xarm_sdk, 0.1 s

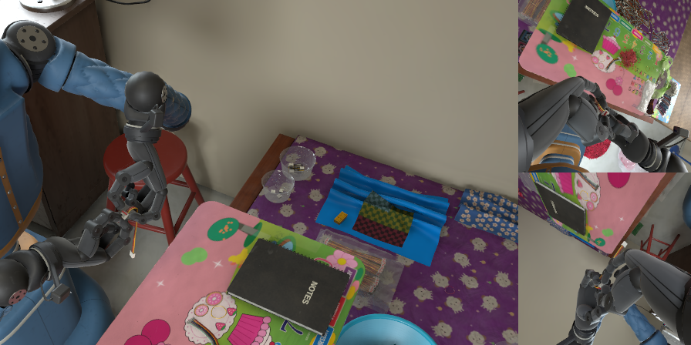R 488 37 466, 22 90 38, 7 38 -92, 0, tips 17 37 108, 25 54 109, 6 45 63, -14 43 56. L 490 37 468, -18 -90 -40, -53 -26 81, 6, tips 17 -30 107, 25 -62 109, 6 -44 75, -13 -41 67. Camera 963 -453 1254, -28 64 -72, 90 43 4
right.set_servo_cartesian([488.1, 36.9, 466.2, -67.5, 1.4, -13.5])
right.set_gripper_position(0)
right.move_thumb(17.2, 37.5, 107.7)
right.move_index(24.6, 54.0, 108.8)
right.move_middle(5.6, 45.0, 63.1)
right.move_ring(-13.6, 43.1, 56.2)
left.set_servo_cartesian([490.2, 36.7, 468.2, 116.3, -25.2, -23.3])
left.set_gripper_position(51)
left.move_thumb(17.2, -30.4, 107.3)
left.move_index(25.3, -61.6, 108.6)
left.move_middle(5.6, -43.8, 75.4)
left.move_ring(-13.1, -40.6, 66.7)

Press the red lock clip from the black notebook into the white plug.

right.set_servo_cartesian([488.2, 36.9, 465.8, -67.5, 1.4, -13.5])
right.move_thumb(19.2, 44.5, 104.0)
right.move_index(24.6, 46.8, 104.1)
right.move_ring(-13.4, 43.2, 56.2)
left.set_servo_cartesian([489.4, 37.5, 466.6, 114.6, -10.8, -16.2])
left.set_gripper_position(52)
left.move_thumb(17.3, -30.5, 107.3)
left.move_index(25.6, -61.6, 109.1)
left.move_middle(5.6, -43.8, 75.3)
left.move_ring(-13.2, -40.6, 66.8)
